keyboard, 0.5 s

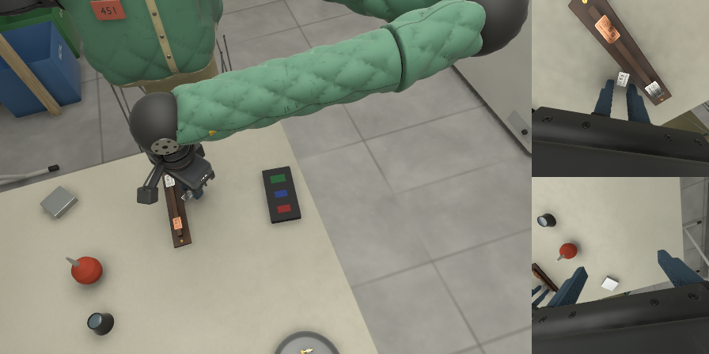R -505 428 159, 0 100 0, -99 0 -17, 110. L -190 595 346, -5 100 6, -80 -8 59, 21. Camera 609, -6 85 52, 100 8 0

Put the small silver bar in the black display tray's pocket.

L> a1 q1 x5
